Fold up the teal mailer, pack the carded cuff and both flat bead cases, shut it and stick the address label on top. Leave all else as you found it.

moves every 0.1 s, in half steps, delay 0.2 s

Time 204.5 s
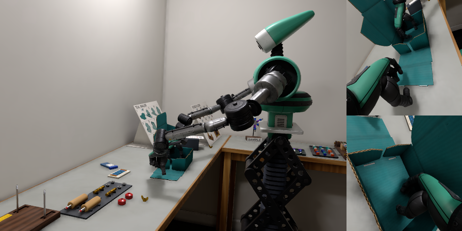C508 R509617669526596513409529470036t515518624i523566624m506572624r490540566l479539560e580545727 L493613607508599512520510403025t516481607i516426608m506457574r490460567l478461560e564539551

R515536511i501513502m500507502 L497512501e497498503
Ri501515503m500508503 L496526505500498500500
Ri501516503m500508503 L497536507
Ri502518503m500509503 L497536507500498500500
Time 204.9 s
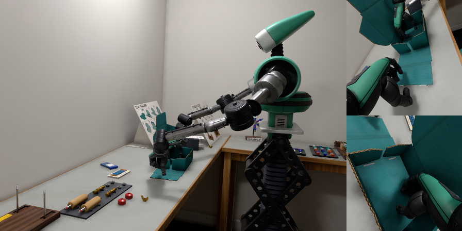C508 R509617669526596513409529470036t515518624i523567624m506572624r490540566l479539559e580545727 L493615607508599512521510403025t516481607i516426608m506457574r490460567l478461560e564539552

R512538512i502519503m500510504 L496524505
Ri502521503 L497512503
Ri502523503m500511504l500500501
R513538510i502524503
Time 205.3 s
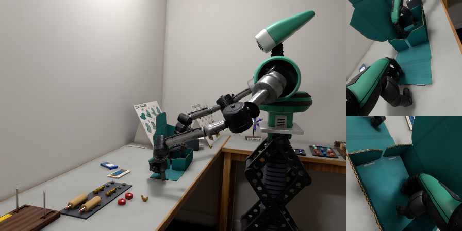C508 R509617669526596513409529470037t515518624i523567624m506572624r490540566l479539559e580545727 L493620608507599513522511403025t516481607i516426608m506457574r490460567l478461560e563541555

R513538510i503525502m500512504 L496502500
R510538511i503527501
R510538511i503528500m501512503
Ri503529500 L492504499
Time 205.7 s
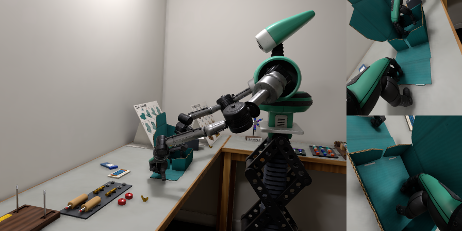C508 R509617669526596513409529470038t515518624i523569625m506574625r490540566l479539560e580545727 L493620608507599512522511403025t516481607i516426608m506457574r490460567l478461560e563541555

R509536509i503530500m500512503 L489506500
Ri503530500
Ri503530500
R507536510i503531500
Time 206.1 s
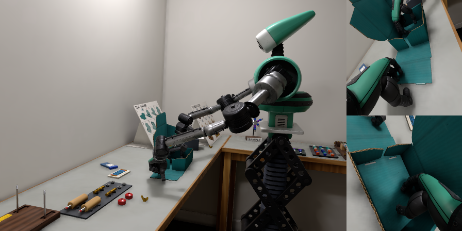C508 R510617670526596513409529470040t515518624i523571625m506575625r490540566l479539560e580545727 L493621608507599513522511403025t516481607i516426608m506457574r490460567l478461560e563542556

Rm500511504
R507534510i503532499 L496506500
L496512500
Ri503532498 L494514499
Ri503532498 L494512499
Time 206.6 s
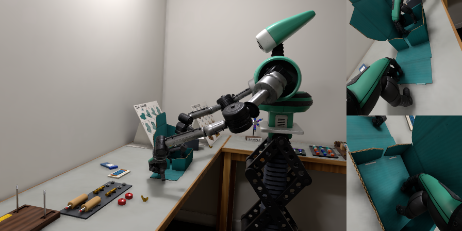C508 R510617670526596513409529470041t515518624i523572625m507577625r490540566l479539560e580545728 L493621608507599512522511403025t516481607i516426608m506457574r490460567l478461560e563542556

Rm500509503 L494508499
Ri503532498 L496510500
R506536507
R506536507i504530498
